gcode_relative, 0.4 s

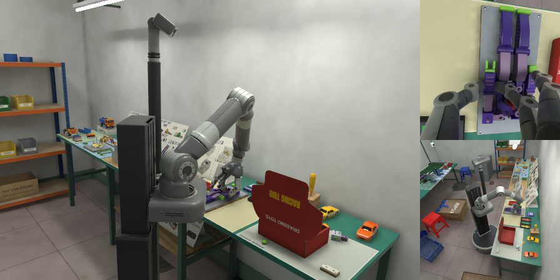R 273 474 860, -23 -8 -97, -69 72 11, 18, tips 0 -23 175, 30 94 176, 0 19 177, -30 95 177. Base. Camera 200 -1150 1558, -2 97 -24, 100 3 3

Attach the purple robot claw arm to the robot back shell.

G91 G1 X-0.2 Y0.1 Z-1.6 A0.0 B0.0 C0.0 S3.3
M100 (thumb) 0.0 -5.3 3.0
M100 (middle) 0.0 8.0 5.0
